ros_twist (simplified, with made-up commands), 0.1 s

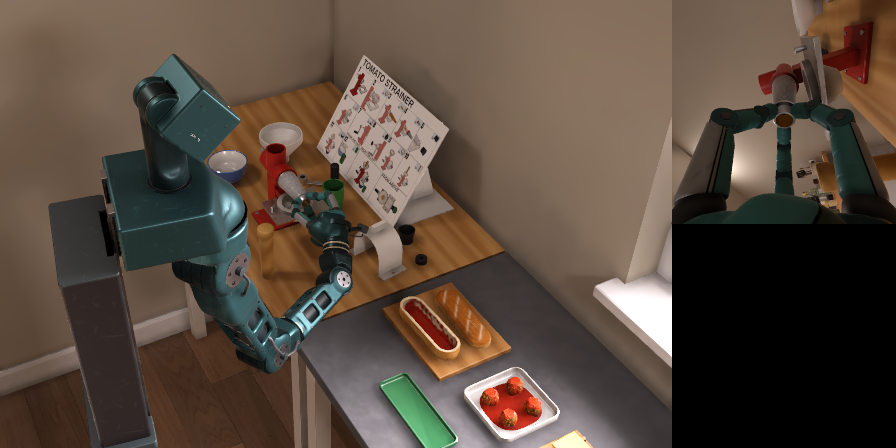R 381 480 1030, -19 98 1, -73 -14 -67, 19, tips 0 -17 150, 15 9 150, -16 9 150. Base. Camera -74 -1141 2335, 24 74 -63, 95 -31 0

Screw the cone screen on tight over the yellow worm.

twist: {linear: {x: 0.005, y: 0.000, z: 0.002}, angular: {x: -0.12, y: 0.52, z: -0.02}}
gripper: {position: 0.032}
thumb: {thumb_x: 0.000, thumb_y: 0.000, thumb_z: 0.000}
index: {index_x: 0.000, index_y: 0.000, index_z: 0.000}
middle: {middle_x: 0.000, middle_y: 0.000, middle_z: 0.000}
cmd_vel: {linear: {x: 0.000, y: 0.000}, angular: {z: 0.00}}
